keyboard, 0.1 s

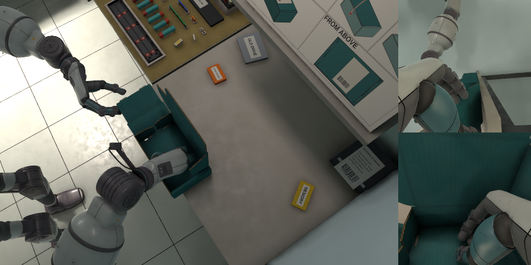R -138 904 251, -7 90 43, 98 -1 18, 12, tips 21 42 153, 29 74 155, 6 75 155. L -321 892 431, 92 38 -11, 0 27 96, 57, tips 21 -19 153, 30 -97 155, 6 -97 155. Base. Camera 934, -6 94 33, 100 6 0

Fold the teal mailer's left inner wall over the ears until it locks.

R> z5 L> d6 r10 s9 k4 j1 x4 thumb 0 -2 0 index 0 2 0 middle 0 2 0
